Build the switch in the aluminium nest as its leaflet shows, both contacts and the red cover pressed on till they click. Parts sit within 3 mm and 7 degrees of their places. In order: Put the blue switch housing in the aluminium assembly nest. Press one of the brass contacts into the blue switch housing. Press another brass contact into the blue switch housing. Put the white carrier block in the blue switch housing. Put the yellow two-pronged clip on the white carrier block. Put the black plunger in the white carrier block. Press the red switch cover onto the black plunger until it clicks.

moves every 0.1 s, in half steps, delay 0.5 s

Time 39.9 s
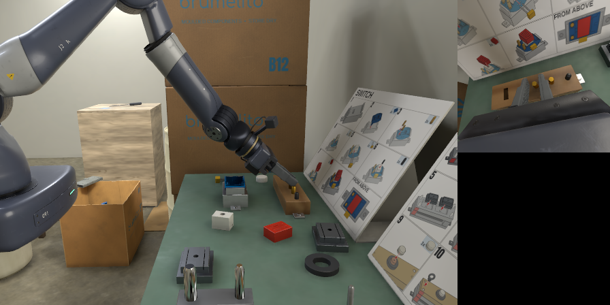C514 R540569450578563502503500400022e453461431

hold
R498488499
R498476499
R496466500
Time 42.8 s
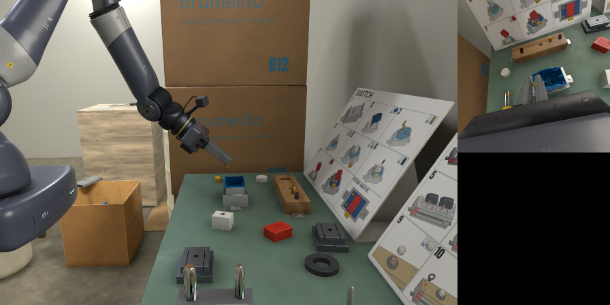C514 R500558460578563502502500400009e430443439

hold
hold
hold
R499504497
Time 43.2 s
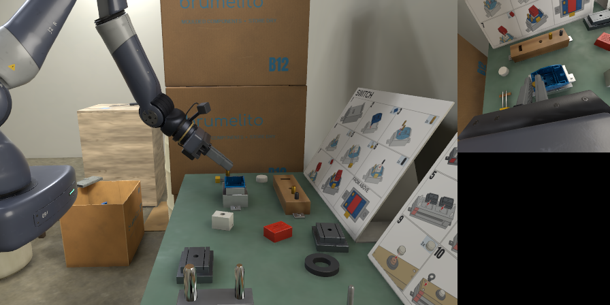C514 R501562460578563502502500400009e432446441

R499510497
R499514497
R499516497
R499516497
hold
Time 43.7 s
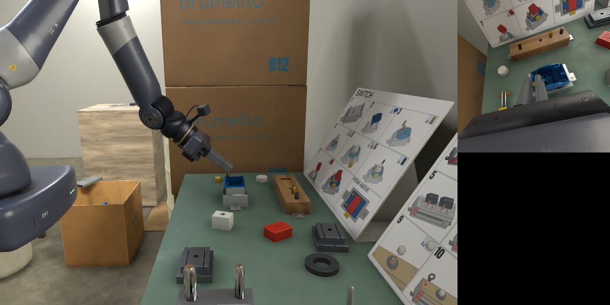C514 R501563460578563502502500400009e433447441

hold
R500508496
R500502496
R500494496
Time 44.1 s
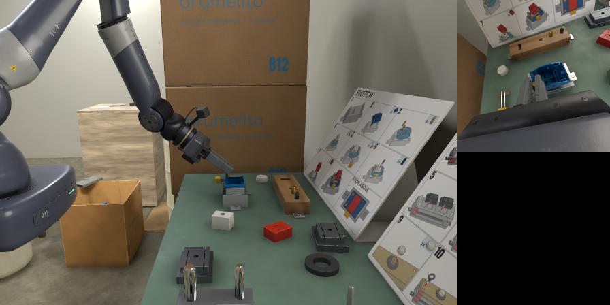C514 R501564460579562502502500400009e434448443

R499488497
R499488497
hold
hold
hold
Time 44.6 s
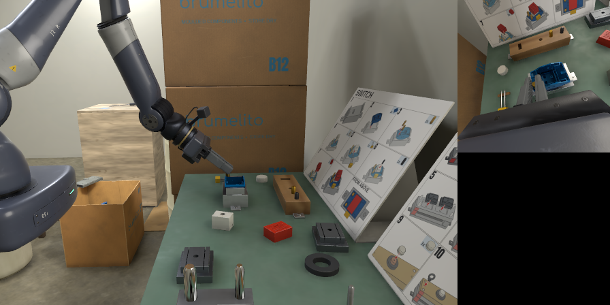C514 R501564460578563502502500400009e434448442

hold
R498506499
R498512499500500500513
hold
R499502497
hold
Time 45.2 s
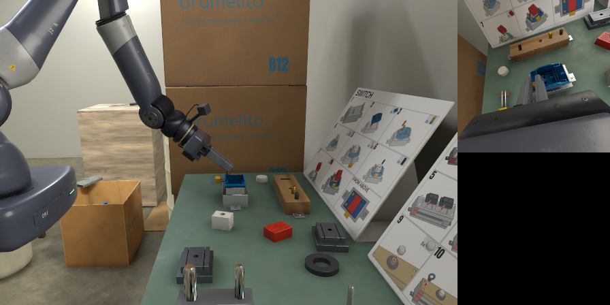C514 R501563460578563502502500400009e433447441

hold
hold
R498484499
R500468500
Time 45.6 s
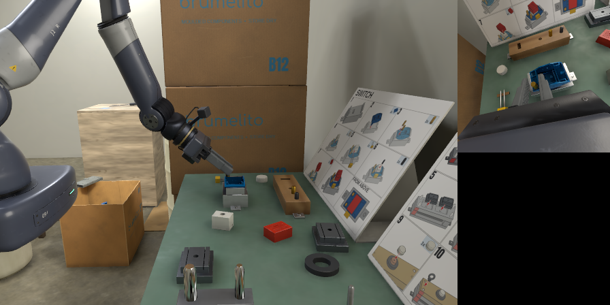C514 R501564460578563502502500400022e434448442

R501468498
R503476495500500500504
R517482488
R536490478
R560498465
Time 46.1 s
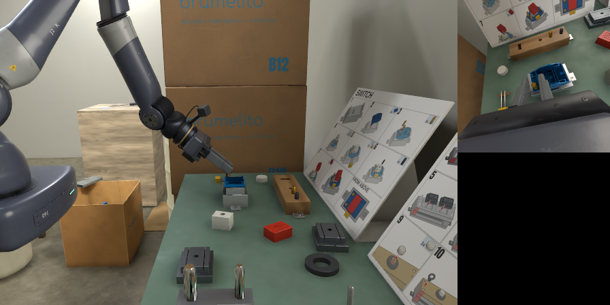C514 R501562460578563502502500400022e433447442

R577502458
R587506452
R588506450
R580506453
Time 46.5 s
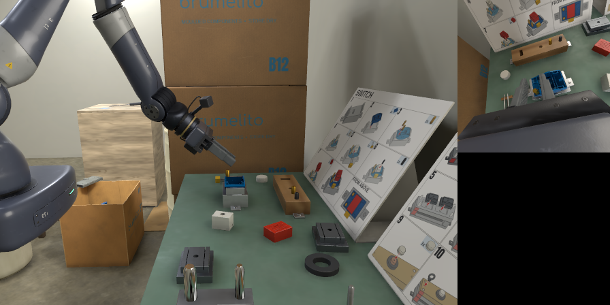C514 R502558459578563502502500400026e431444438

R570504459
R550502472
R532500480
R517498488
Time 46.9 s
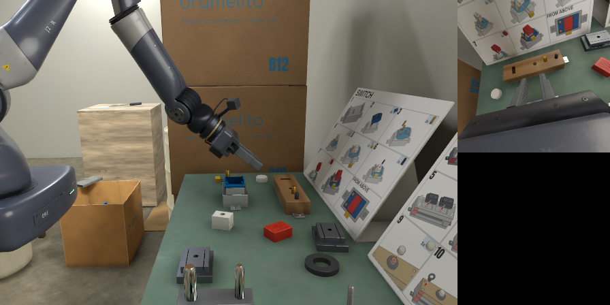C514 R521559450578563501502500400026e439447432

R507498495
hold
hold
hold
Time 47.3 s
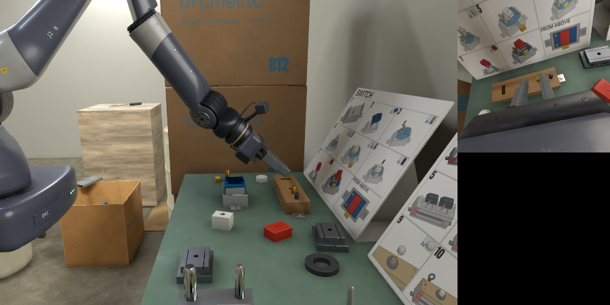C514 R535560442578563501502500400026e447451426

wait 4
R507514499502500501496
R516532499
R519540498
R512538499
R504524500
hold
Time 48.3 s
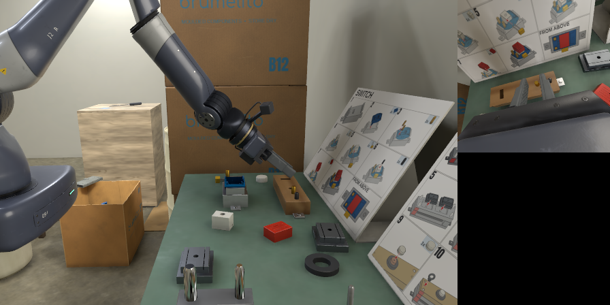C514 R537560441578563501502499400026e448452425

hold
R498496499501498498478
hold
hold
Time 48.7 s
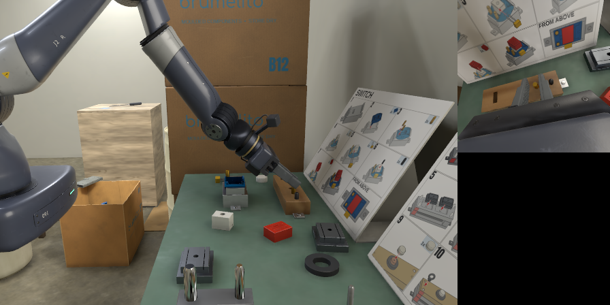C514 R540568441577563502502500400022e453459426

hold
hold
hold
R498488499
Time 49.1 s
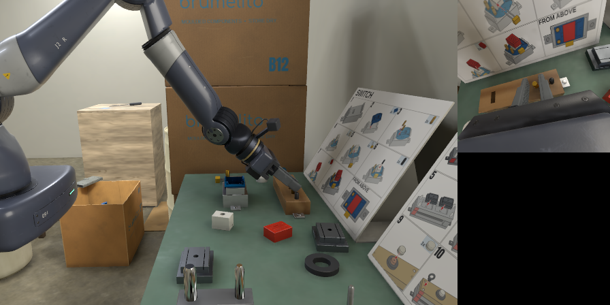C514 R540569442578563502502500400021e454460426

R496476498
R494468499
R488462505
R465464520
R440470535497502501500
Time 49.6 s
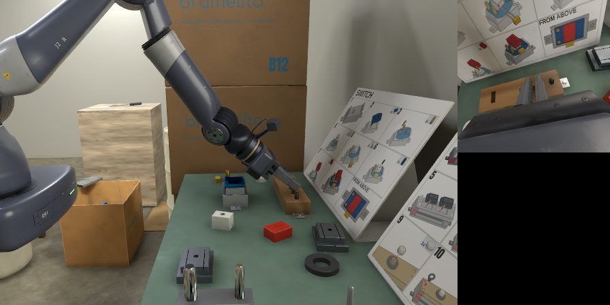C514 R540569442578563503503500400009e454460426

R418480546496502500500
R411486551496500500500
R411492551496500500500
R417494548
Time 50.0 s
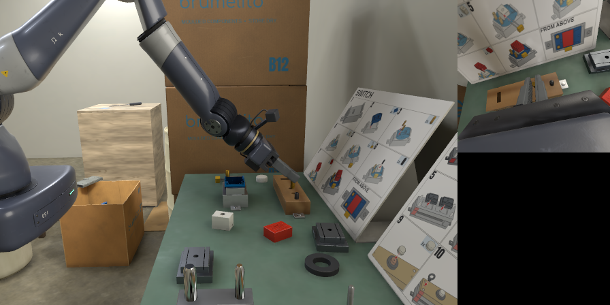C514 R539563442578563503503501400009e451455425

R440496535498500499500
R460498522
R476498512
R488498505
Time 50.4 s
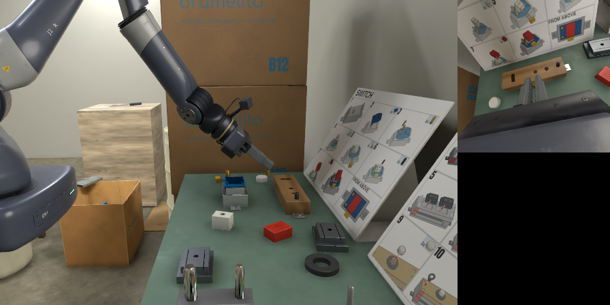C514 R523558452578563501502498400009e441448432

hold
hold
hold
hold
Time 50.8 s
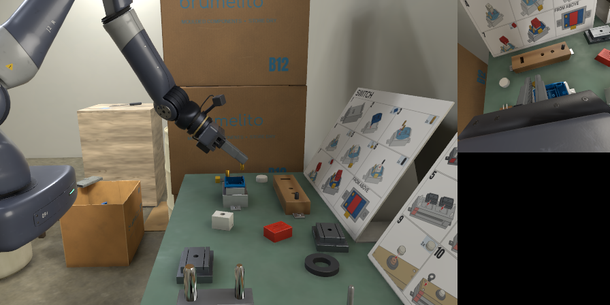C514 R509557460578563500502496400009e433445438

hold
hold
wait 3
R501512498498500499500
R504524497496500500500
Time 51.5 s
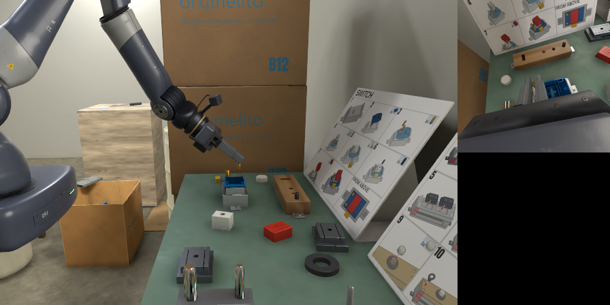C514 R508557461578563500502496400009e433445439

R502526496
R499518497
R499508497
hold
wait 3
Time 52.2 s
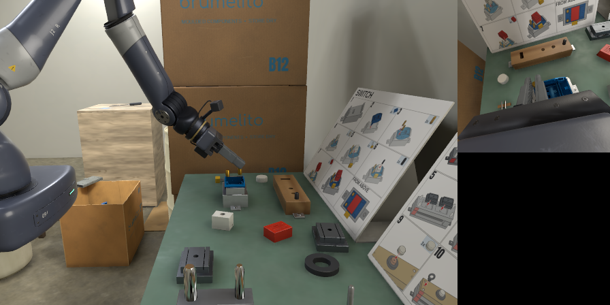C514 R509562461578563498502494400009e435448441

hold
R499498497
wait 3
R499506497
R499512497
R499514497
R496518498
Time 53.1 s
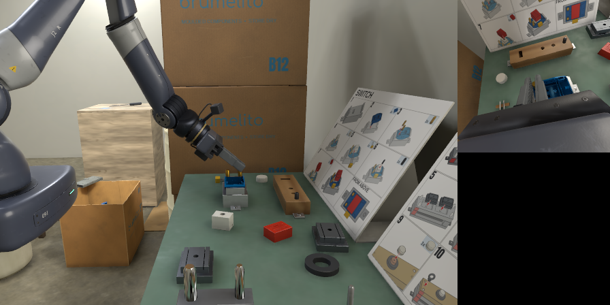C514 R509563460578563498502494400009e436449441

hold
R497516496
hold
hold
R498508495
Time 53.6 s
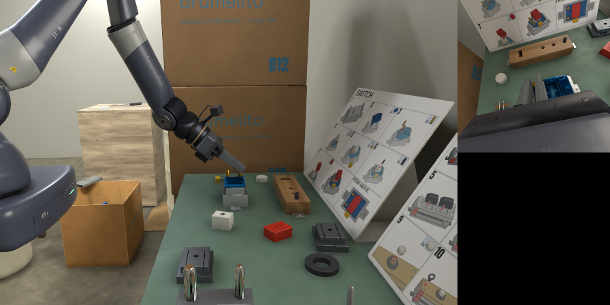C514 R509564461578562499502495400009e437450442

R498500495
R498492495
R497486496
R497488496500500500500
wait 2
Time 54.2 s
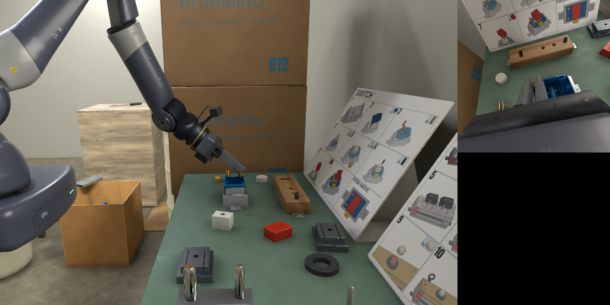C514 R509564461579561499503494400009e437450442

hold
hold
R499504497
R499510497500500500513
